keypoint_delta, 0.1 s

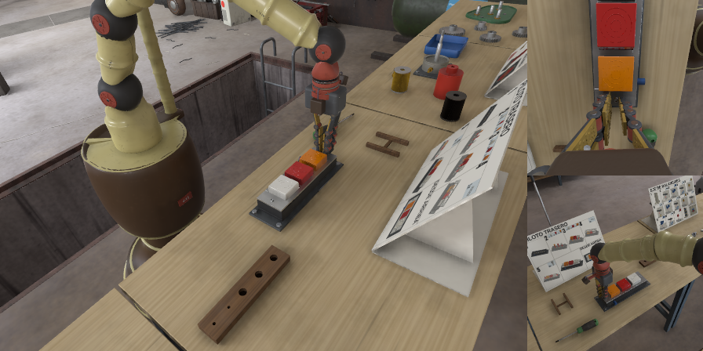R 118 563 763, 1 100 -1, -80 1 60, 13. Base. Camera 628, -5 65 76, 100 8 0

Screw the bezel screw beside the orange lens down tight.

R497501502510500515489500485 B500500500
